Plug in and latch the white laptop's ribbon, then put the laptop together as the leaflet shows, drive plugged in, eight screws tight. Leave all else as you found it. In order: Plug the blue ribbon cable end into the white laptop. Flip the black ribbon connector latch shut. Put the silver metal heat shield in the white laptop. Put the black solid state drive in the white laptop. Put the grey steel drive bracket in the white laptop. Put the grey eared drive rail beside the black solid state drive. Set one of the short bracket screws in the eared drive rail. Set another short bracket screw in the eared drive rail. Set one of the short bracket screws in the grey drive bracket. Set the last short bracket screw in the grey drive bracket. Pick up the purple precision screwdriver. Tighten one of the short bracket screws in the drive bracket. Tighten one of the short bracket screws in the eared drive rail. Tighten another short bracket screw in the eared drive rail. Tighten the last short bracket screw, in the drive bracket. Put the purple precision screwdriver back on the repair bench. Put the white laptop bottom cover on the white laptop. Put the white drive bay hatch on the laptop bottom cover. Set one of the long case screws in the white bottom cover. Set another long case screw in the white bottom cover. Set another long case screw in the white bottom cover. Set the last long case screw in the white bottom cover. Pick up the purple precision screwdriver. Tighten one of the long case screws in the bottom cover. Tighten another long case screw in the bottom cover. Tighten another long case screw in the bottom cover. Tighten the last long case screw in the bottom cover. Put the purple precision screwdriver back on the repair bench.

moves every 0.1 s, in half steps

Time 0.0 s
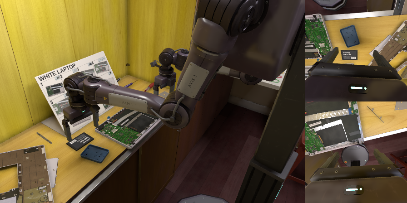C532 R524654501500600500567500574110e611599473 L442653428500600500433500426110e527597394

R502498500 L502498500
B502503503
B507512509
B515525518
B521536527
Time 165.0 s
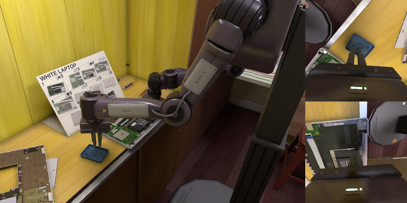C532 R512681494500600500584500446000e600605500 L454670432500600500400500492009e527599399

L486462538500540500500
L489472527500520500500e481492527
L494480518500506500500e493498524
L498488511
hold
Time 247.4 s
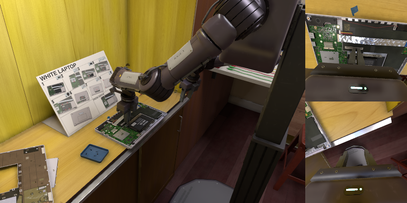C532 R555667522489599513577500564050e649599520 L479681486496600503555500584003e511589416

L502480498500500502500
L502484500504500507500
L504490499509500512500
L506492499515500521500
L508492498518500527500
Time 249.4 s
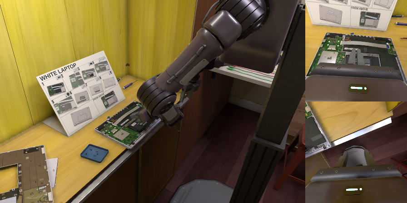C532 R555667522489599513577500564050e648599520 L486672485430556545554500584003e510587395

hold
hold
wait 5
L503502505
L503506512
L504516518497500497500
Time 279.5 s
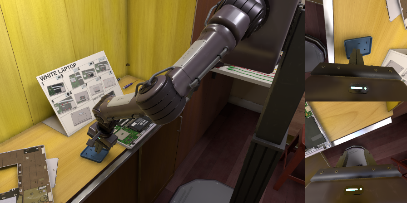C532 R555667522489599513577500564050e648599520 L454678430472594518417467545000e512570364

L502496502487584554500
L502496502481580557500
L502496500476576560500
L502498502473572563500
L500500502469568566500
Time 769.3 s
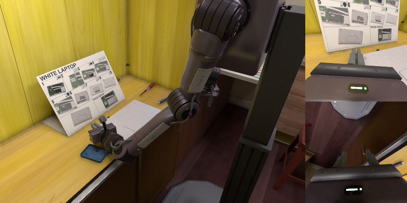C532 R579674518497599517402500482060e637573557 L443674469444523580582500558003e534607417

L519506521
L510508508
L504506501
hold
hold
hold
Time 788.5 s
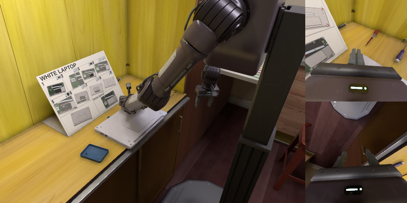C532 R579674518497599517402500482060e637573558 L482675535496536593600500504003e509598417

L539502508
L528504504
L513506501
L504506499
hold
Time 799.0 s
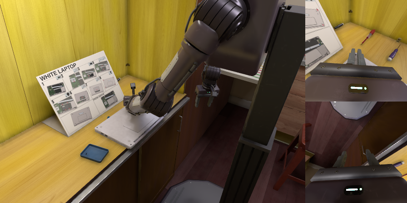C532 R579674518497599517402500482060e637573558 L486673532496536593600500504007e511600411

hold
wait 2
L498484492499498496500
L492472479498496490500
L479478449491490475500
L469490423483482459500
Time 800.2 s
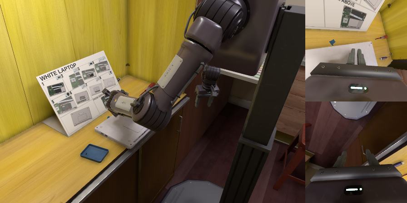C532 R579674518497599517402500482060e637573558 L471671498496566575563443553007e507595387

L462508406468440435500
L462506408469434439500e501496487
L462506410468432444500
L464508409467428450500
L462506408466424454500
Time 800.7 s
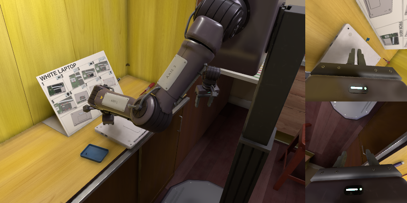C532 R579674518497599517402500482060e637573557 L460673473497588548484452586007e507593382

L462506406465422460500
L459504404464420465500
L460504400465418471500
L458504399467420478500
L458504400470426484500
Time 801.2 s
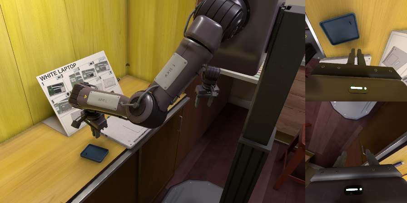C532 R579674518497599517402500482060e637573557 L448674446499599516418489557007e504592384

L462506406473432489500
L469516421478446492500
L477524441483464496500
L487524468490478500500
L497524488494488501500
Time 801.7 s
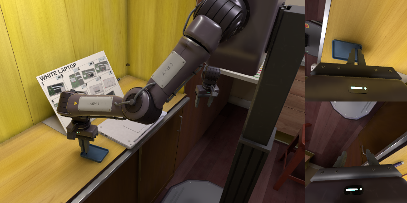C532 R579674518497599517402500482060e637573558 L441680430500600500403500522007e501590386

L503514497
L502502500
hold
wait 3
L502498502
L503498503
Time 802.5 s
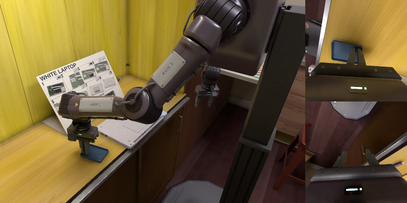C532 R579674518497599517402500482060e637573558 L441681430500600500402500522007e501591387

hold
hold
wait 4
L502506498
L501514496
L500514498
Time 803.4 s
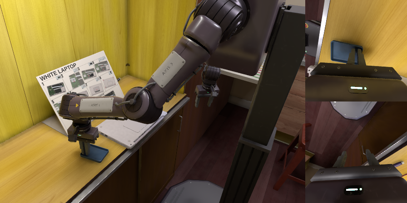C532 R579674518497599517402500482060e637573558 L441682430500600500402500522007e501591387

L500510500
L502506500
hold
hold
L504498499500500500497
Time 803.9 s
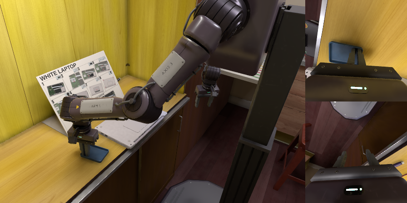C532 R579674518497599517402500482060e637573558 L441684430500600500402500522007e501591388

L502498500
hold
hold
hold
hold
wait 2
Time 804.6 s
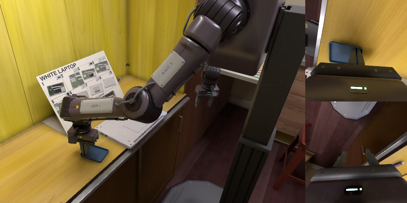C532 R579674518497599517402500482060e637573558 L441684430500600500402500522003e501591388

L509490506e507506503
L517486511
L515496511
L510508508500500500506
L507508505
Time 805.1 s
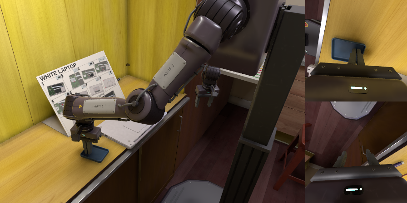C532 R579674518497599517402500482060e637573558 L444684432500600500402500522003e502592388

hold
hold
hold
hold
hold
hold
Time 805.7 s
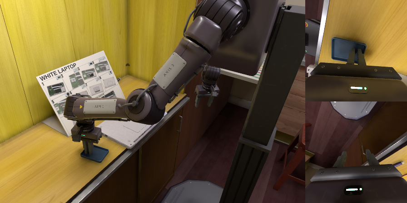C532 R579674518497599517402500482060e637573557 L444684433500600500402500522008e503593388

hold
L500492500
L500484500
L502482498
L503486497
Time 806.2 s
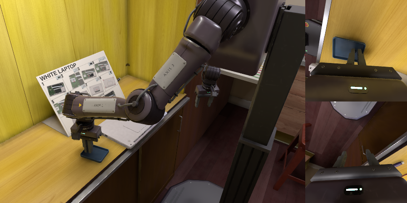C532 R579674518497599517402500482060e637573557 L444682433500600500402500522008e502592388

L502492500
hold
hold
hold
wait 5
L501496494500506500500
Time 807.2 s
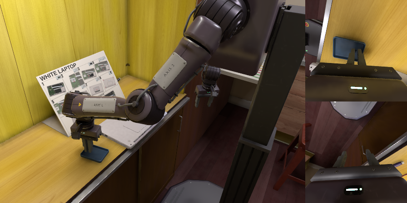C532 R579674518497599517402500482060e637573558 L444681433500600500403500522008e502592388

L500494490500510500500
L498498492500510500500
L499504496500510500500
hold
hold
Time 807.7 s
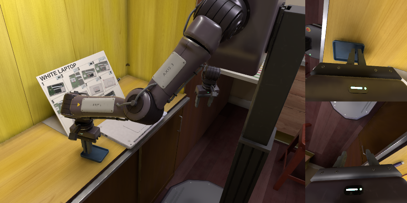C532 R579674518497599517402500482060e637573558 L443681431500600500405500530008e502591387

hold
L503498497
hold
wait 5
L502504500
L502512498
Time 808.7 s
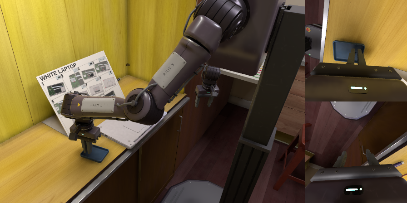C532 R579674518497599517402500482060e637573558 L443681431500600500405500530008e502591387

L502514500
L502510500
L502504500
hold
hold
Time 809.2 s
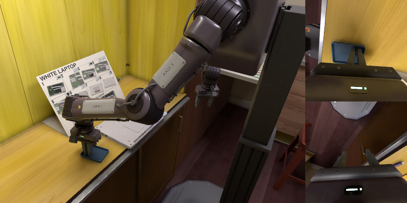C532 R579674518497599517402500482060e637573558 L443684431500600500405500530008e502592387

L502498500500500502497
hold
hold
hold
hold
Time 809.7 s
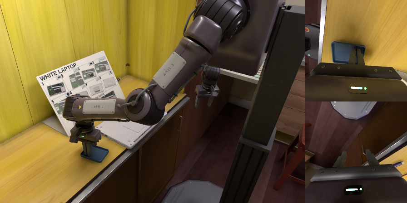C532 R579674518497599517402500482060e637573558 L444684431500600500405500530003e502592387

L502488498
L502478498
L507474494500500500496
L514476489
L516480486
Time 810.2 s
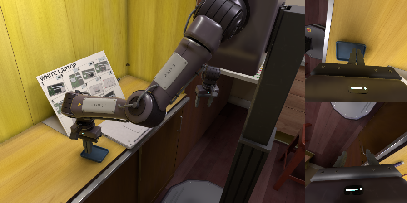C532 R579674518497599517402500482060e637573557 L445679429499600500405500530003e503591384

L514488489500500500509
L507494492
L503498497
hold
hold
hold
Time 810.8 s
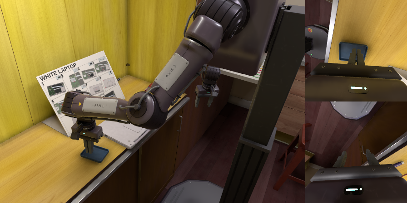C532 R579674518497599517402500482060e637573557 L446678428500600500405500530003e504591382

hold
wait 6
L509486504502502500500
L517476515504508501500
L536480535511520506500
L555488556519536510500
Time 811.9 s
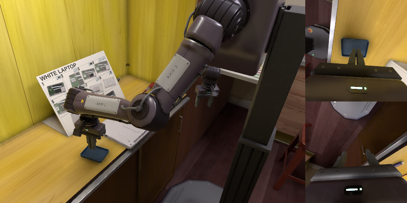C532 R579674518497599517402500482060e637573557 L449675431499600502406498534003e506592379

L566494568522550516500
L568496571525558521500e545502452
L566496572528560527500
L561494567527560531500
L556494562524560536500
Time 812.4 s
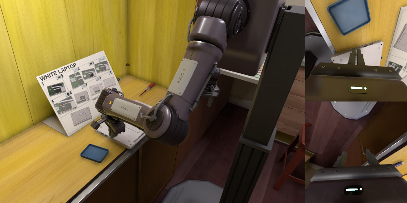C532 R579674518497599517402500482060e637573558 L468673451486594530442467574003e517591366

L554496560523558540500
L553494558521556542500
L553494556520554545500
L551494555519550549500
L551494555518548554500
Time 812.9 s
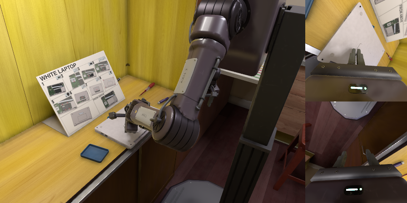C532 R579674518497599517402500482060e637573557 L482672467474578558503441581003e521588359

L552492554514546556500
L553492556513542559500
L553492556513540561500
L555490558511536563500
L558490559510532565500
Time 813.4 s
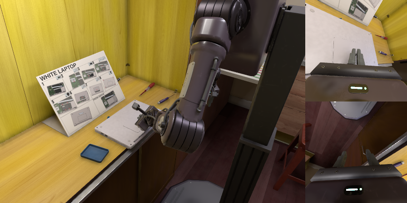C532 R579674518497599517402500482060e637573557 L497670483465552578563452560003e527594364

L564492562508528568500
L569496563508524566500
L573502562507518560500
L564510550506512548500
L552518534503508532500
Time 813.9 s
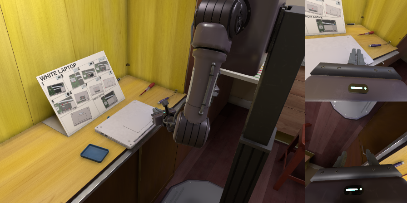C532 R579674518497599517402500482060e637573557 L515670499460524588590493543003e536604381

L535520519501504516500
L522516508
L510510500
hold
hold
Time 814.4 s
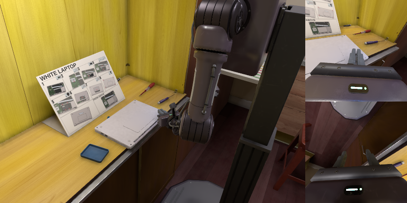C532 R579674518497599517402500482060e637573557 L520674502460521589591500541003e540607386

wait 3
L499500496
hold
L499500496
hold
hold
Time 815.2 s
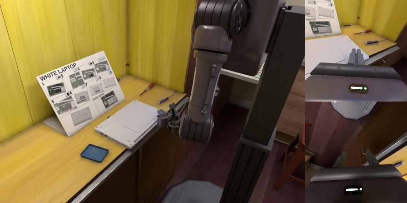C532 R579674518497599517402500482060e637573557 L520674502460521589591499541003e540607386

hold
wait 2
L513500505
L526500515
L535500519
L533502520
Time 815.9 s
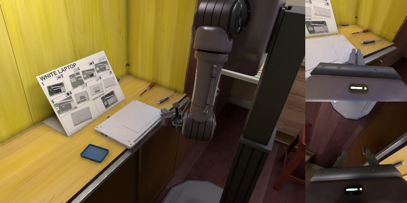C532 R579674518497599517402500482060e637573557 L525674505460521589591500541003e542607389

L523506513
L511508506
L506504501
hold
hold
hold
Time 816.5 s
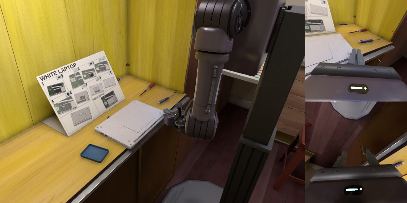C532 R579674518497599517402500482060e637573557 L528676507460521589591499541003e545608392

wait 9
L500500498
L500502498
hold
hold
L500500498
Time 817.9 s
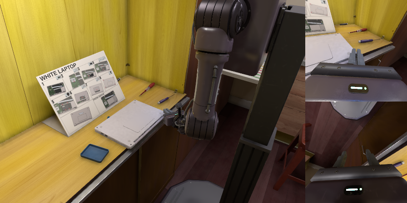C532 R579674518497599517402500482060e637573557 L528676507460521589591499541003e545608392

L500502498
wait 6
L502500498
hold
L502500498
L502500498
hold
hold
hold
hold
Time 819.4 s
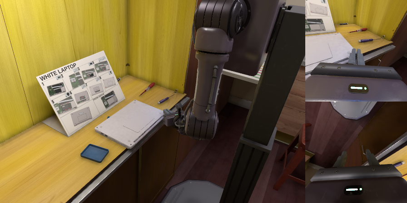C532 R579674518497599517402500482060e637573557 L528677507460521589591500541003e545608393

L502500498
hold
L500500498
L500500498
L500500498
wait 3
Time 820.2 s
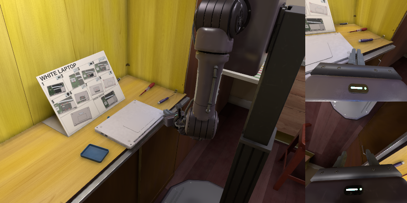C532 R579674518497599517402500482060e637573557 L528677507460521589591499541003e545608393

L502500498
hold
hold
hold
hold
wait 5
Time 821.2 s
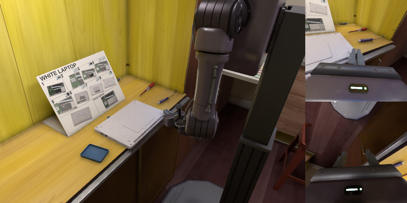C532 R579674518497599517402500482060e637573557 L528677507460521589591500541003e545608393

hold
L502500498
hold
L502500498
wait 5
L502500498500502500510
